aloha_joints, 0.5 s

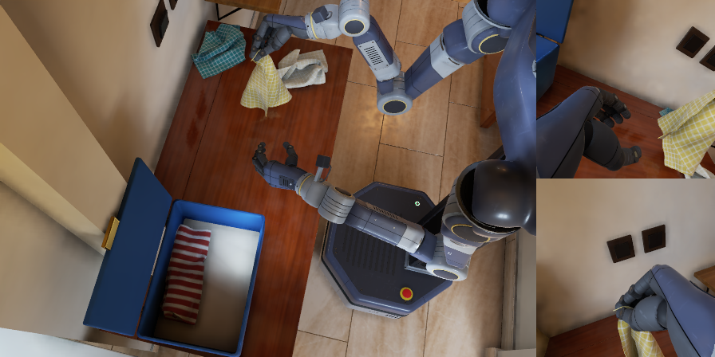R joints -13 30 7 115 1 -81 54, 564 -99 321, 48 61 -63, 83 -54 11, 0, tips 15 43 124, 21 51 126, 5 49 127, -12 47 122, -28 49 109. L joints -11 -8 4 109 37 -38 36, 483 42 151, 31 -85 -43, -94 -34 -1, 44, tips 14 -18 125, 21 -76 125, 4 -77 125, -13 -77 121, -27 -79 110. Torso joints 620. Base. Camera 401 558 1233, 7 -37 -93, -97 -23 2
[-0.198, -0.137, 0.077, 1.910, 0.642, -0.672, 0.628, 0.46, 0.014, -0.018, 0.125, 0.021, -0.076, 0.125, 0.004, -0.077, 0.125, -0.013, -0.077, 0.121, -0.027, -0.079, 0.110, -0.232, 0.524, 0.119, 2.015, 0.020, -1.417, 0.946, 0.00, 0.015, 0.043, 0.124, 0.021, 0.051, 0.126, 0.005, 0.049, 0.127, -0.012, 0.047, 0.122, -0.028, 0.049, 0.109, 0.620, 0.000, 0.000, 0.000]

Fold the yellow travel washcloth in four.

[-0.223, -0.112, 0.001, 1.859, 0.505, -0.571, 0.785, 0.46, 0.015, -0.018, 0.125, 0.021, -0.076, 0.125, 0.004, -0.077, 0.125, -0.013, -0.077, 0.121, -0.027, -0.079, 0.110, -0.232, 0.524, 0.119, 2.015, 0.019, -1.417, 0.946, 0.00, 0.019, 0.074, 0.109, 0.019, 0.032, 0.117, 0.005, 0.037, 0.121, -0.012, 0.047, 0.122, -0.028, 0.049, 0.109, 0.620, 0.000, 0.000, 0.000]
